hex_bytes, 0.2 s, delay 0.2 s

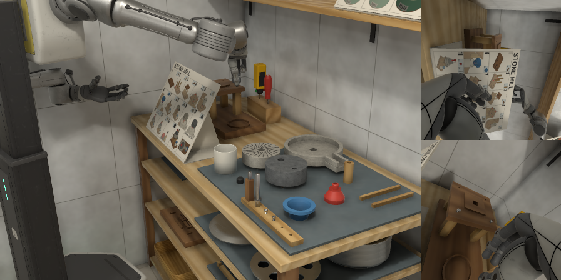R 83 492 1806, 7 100 4, 7 -5 100, 20, tips 16 33 134, 25 69 136, 7 69 135, -11 44 71. L -390 485 1818, 70 -49 -52, -71 -53 -46, 104, tips 9 10 133, 25 -112 135, 6 -113 135, -11 -113 131. Base. Camera 1520, -1 37 93, 100 3 0

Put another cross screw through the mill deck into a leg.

6876358147DB7DE9CACF6800800800800800800800800800800800800800800800800800800000800800800800800800800800800800800800800800800
